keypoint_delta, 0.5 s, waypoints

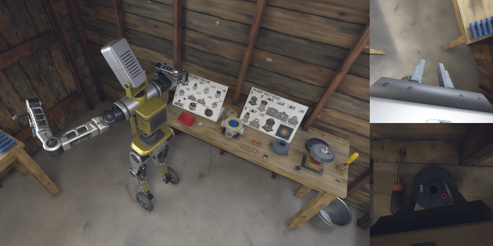R -176 1299 1705, 8 93 37, 97 0 -22, 68. L -861 1039 836, -32 93 -19, -51 0 86, 32. Base. Camera 1352, 2 75 67, 100 -2 0

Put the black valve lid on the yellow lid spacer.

R502523497501501501500501500 L500500500 B500500500
